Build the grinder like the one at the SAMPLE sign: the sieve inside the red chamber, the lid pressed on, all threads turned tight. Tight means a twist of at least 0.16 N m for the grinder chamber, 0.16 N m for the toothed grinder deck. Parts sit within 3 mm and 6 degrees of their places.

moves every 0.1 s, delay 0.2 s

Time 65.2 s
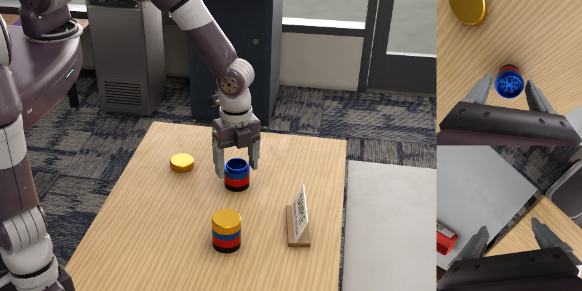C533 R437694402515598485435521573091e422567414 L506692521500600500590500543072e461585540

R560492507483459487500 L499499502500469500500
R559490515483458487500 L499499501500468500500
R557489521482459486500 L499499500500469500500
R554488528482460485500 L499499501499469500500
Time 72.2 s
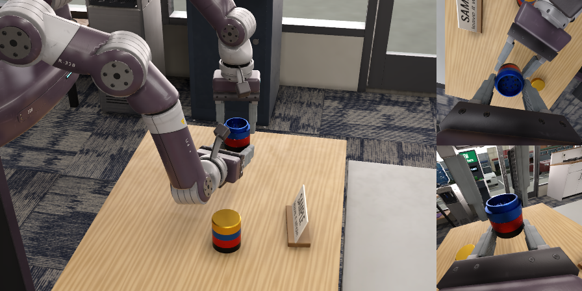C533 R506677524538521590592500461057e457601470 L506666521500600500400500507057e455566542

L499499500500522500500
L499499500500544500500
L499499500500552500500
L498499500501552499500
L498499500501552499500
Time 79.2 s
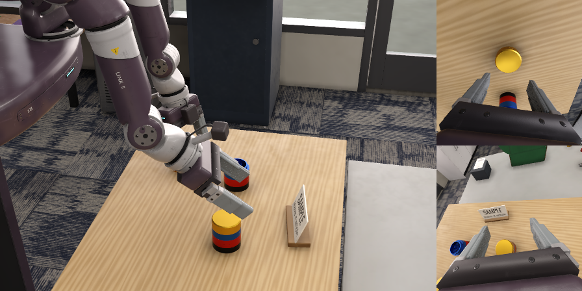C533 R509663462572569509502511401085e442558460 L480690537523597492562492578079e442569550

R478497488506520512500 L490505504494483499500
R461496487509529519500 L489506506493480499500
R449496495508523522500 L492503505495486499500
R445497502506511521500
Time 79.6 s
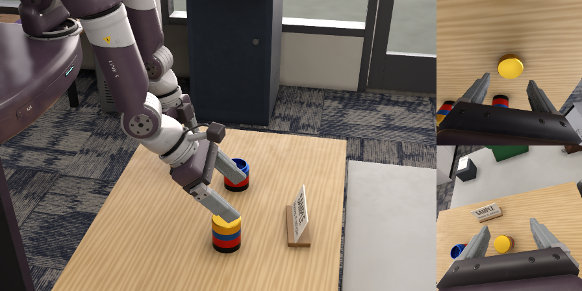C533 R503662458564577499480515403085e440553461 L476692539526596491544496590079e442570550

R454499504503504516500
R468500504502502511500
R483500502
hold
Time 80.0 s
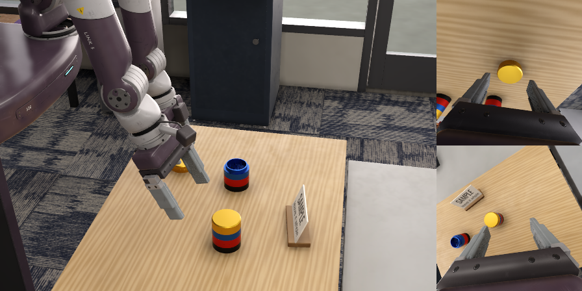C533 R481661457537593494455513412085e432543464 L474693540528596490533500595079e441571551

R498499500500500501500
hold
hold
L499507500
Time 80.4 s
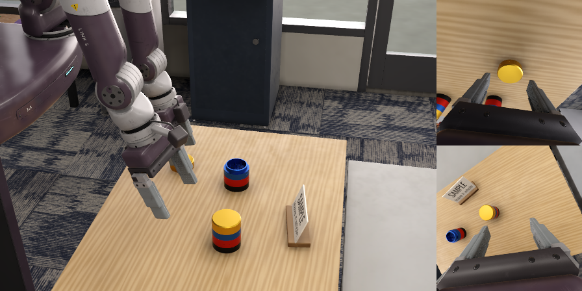C533 R478661457534594495454512412085e431543463 L475693540528596490533500594079e441571551

L499514499500500500490
L499515499
L499512500
L499507501
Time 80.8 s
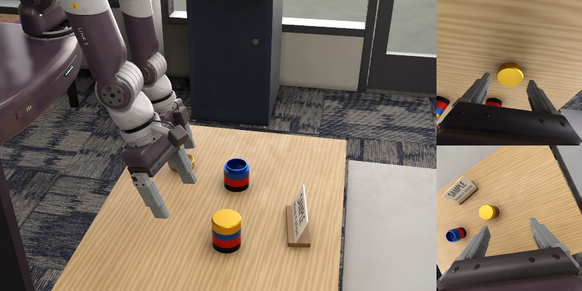C533 R478661457534594495454512412085e431543463 L474696540528596490533500594077e443573550

Le523497491
Re499500500 Le523496492
L499499500500500500460
L499499500500500500460
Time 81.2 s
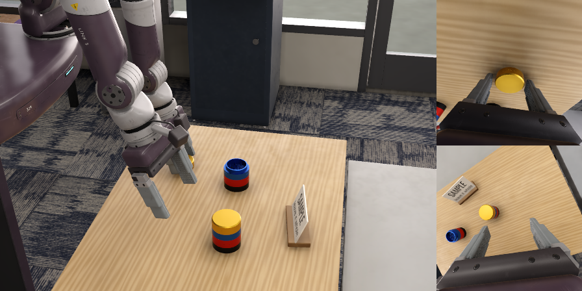C533 R478661457534594495454512412085e431543463 L474700540528596490533500594069e449576548

L499499500500500500460
L499499500500500500490
L499499500500500500490
L499499500500500500490
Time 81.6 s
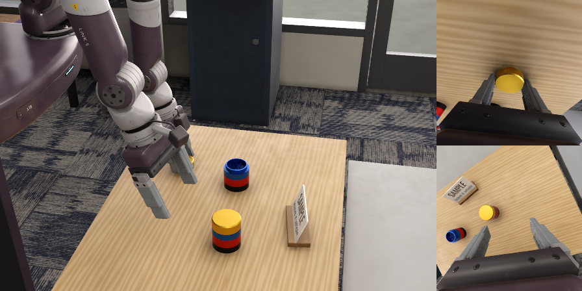C533 R478661457534594495454512412085e431543463 L474700540528596490533500595057e450576548

hold
hold
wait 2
L502489499
L505478497
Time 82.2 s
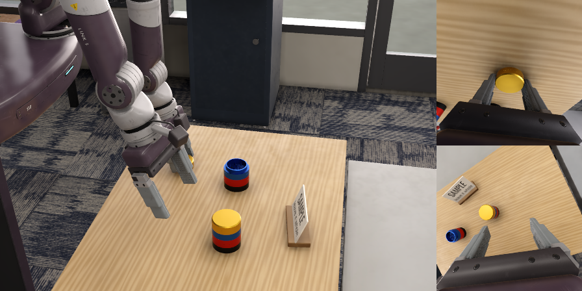C533 R478661457534594495454512412085e431543463 L474700540527596490533500595057e450576548

L511470493500501500500
L519466488500502500500
L526467484500502500500
L531471481500502500500
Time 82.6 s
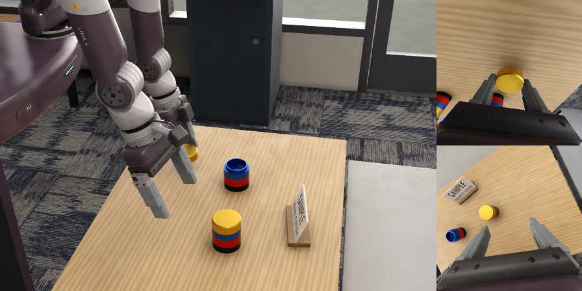C533 R478661457534594495454512412085e431543463 L480688537527596490534500594057e447566548

L534476479500503500500
L536481478
L536490478500502499500
L533497479
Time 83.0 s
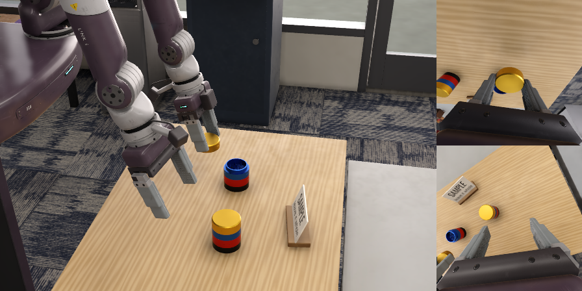C533 R478661457534594495454512412085e431543463 L492679529527596490537500593057e448561546

L525503484499501499500
L517505490499501500500
L508504495
hold
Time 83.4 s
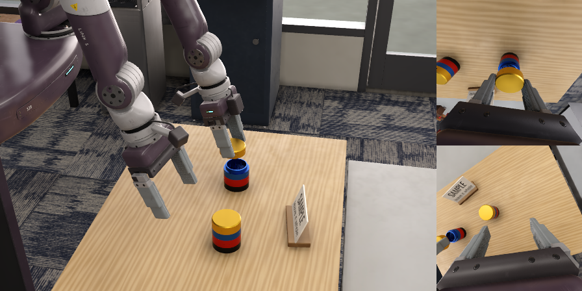C533 R478661457534594495454512412085e431543463 L506679521527596489539500592057e454564543

hold
hold
L498506501
L498513501
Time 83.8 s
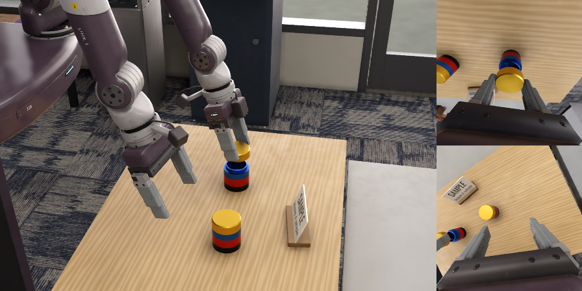C533 R478661457534594495454512412085e431543463 L507679520527596489539500592057e456566542

L498514500
L499511500
L499509500
L498508501
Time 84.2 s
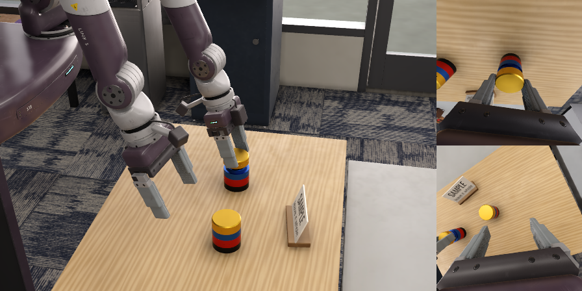C533 R478661457534594495454512412085e431543463 L507685520526596489539500592057e457571541

L498504501
L499501500
hold
hold
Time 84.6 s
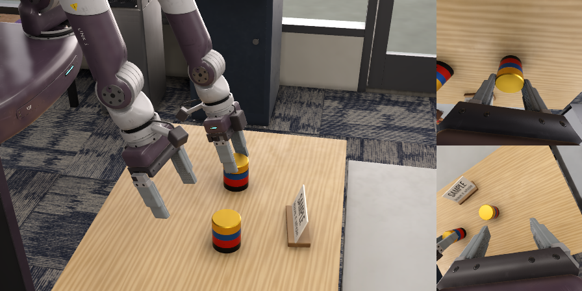C533 R478661457534594495454512412085e431543463 L507687520527596488539500592057e458572541

L500503500
L500506500
L500508500
L500509500
hold
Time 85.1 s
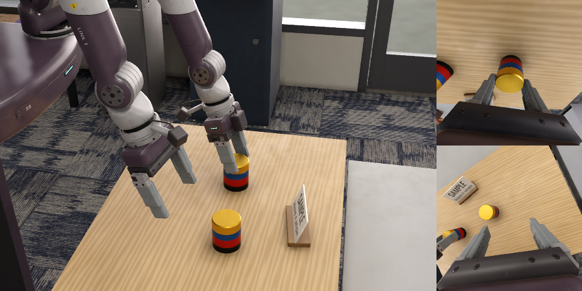C533 R478661457534594495454512412085e431543463 L507688520527596489539500592057e458573541

L500508500
L500504500
L499500500
L499495500
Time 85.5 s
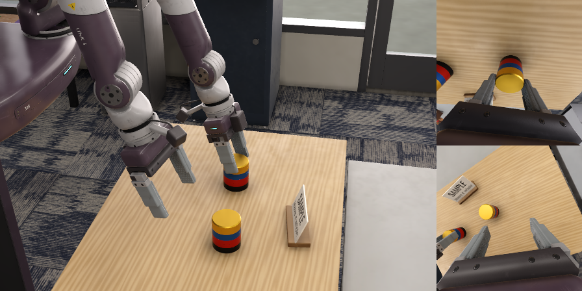C533 R478661457534594495454512412085e431543463 L507688520527596489539500592057e458573541

L499491500
L499491500
hold
hold
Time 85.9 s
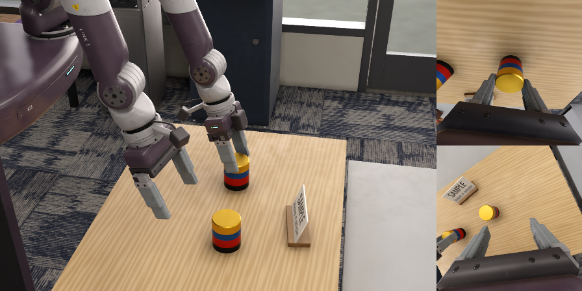C533 R479661457534594495454512412085e431543463 L507686520526596489539500592057e457571541

hold
L499503501
L499508501500500499519
hold
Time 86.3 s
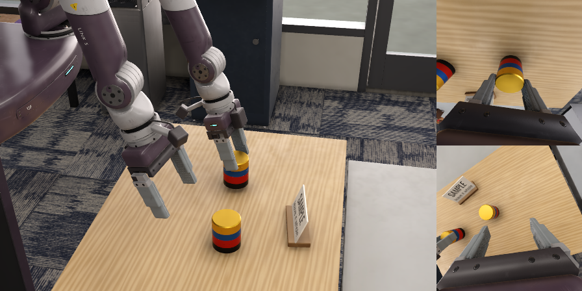C533 R478661457534594495454512412085e431543463 L507686520527596489539500592057e457571541

L499501500
L499499500500500500500
L499498500
L499489500
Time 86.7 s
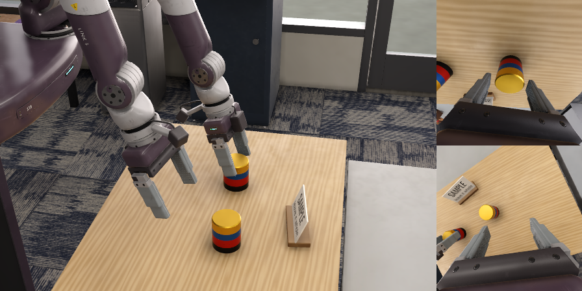C533 R478661457534594495454512412085e431543463 L507688520527596489539500592076e458573541

L498480501500500500505
L492474504
L485472506500500499508
L477471510499500498500
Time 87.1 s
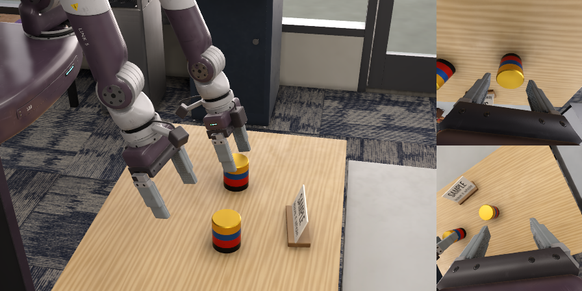C533 R478661457534594495454512412085e431543463 L506682521527596489539500592081e455566542

L470472513499501498505
L468475514
L469479514500500499500
L475485512500500499500
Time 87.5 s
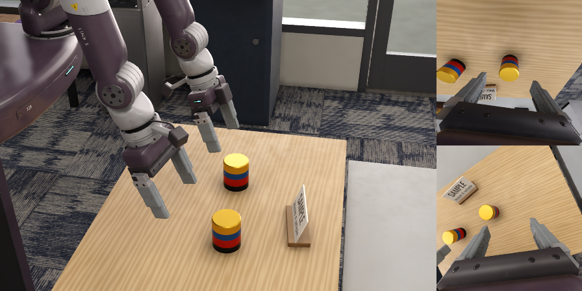C533 R478661457534594495454512412085e431543463 L498671524530595487540500592094e448557545

L481490508
L489496504500500500500
hold
hold
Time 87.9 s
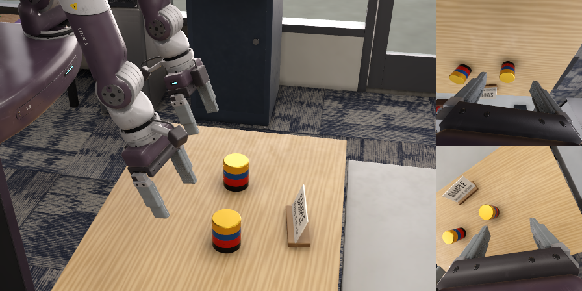C533 R478661457534594495454512412085e431543463 L487664529532594487540499592094e438548549

L499499500
Re501500500 Le494504503
hold
hold
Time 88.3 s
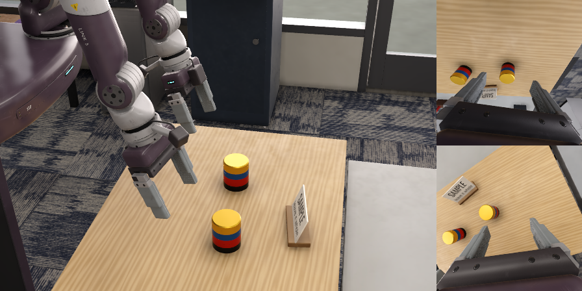C533 R478661457534594495454512412085e431543463 L486664529532594487540500592094e438548549

hold
hold
hold
hold
